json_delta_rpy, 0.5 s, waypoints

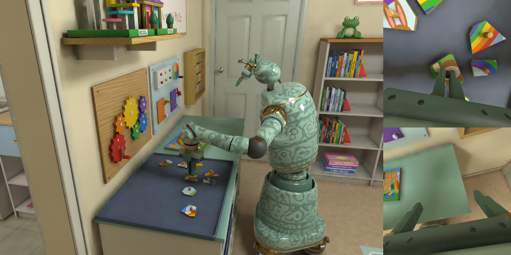R 391 -397 298, 56 0 -83, 1 -100 0, 110. L 507 517 42, 0 2 -100, -93 36 1, 9. Base. Camera 214 1615 686, 24 -91 -34, -97 -25 -1

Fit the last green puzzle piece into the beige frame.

{"right": {"position": {"x": 0.1, "y": -0.2, "z": -0.1}}, "left": {"position": {"x": 3.9, "y": -34.6, "z": 32.1}, "rotation": {"roll": -0.3, "pitch": -0.5, "yaw": 20.4}, "grip": 0.00}, "base": {"forward": 0.0, "left": 0.1, "turn_left": 0.0}}
